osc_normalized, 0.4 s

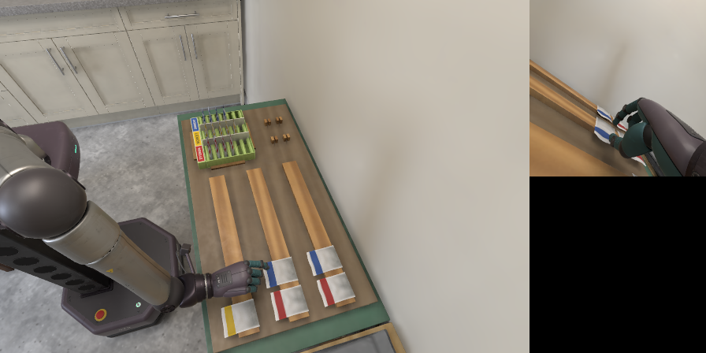R 582 -331 61, 69 -2 -72, 72 -2 69, 5, tips 17 38 123, 21 71 126, 6 45 63, -10 43 56, -21 42 51. Base. Camera 519 -515 808, 18 54 -82, 96 -26 3

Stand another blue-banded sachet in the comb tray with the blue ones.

[0.074, -0.009, -0.111, -0.001, -0.012, 0.000, 0.73, -0.003, -0.034, 0.006, -0.021, -0.017, 0.000, 0.000, -0.003, 0.038, 0.000, -0.010, 0.035, -0.002, -0.009, 0.028, 0.000, 0.000, 0.000]
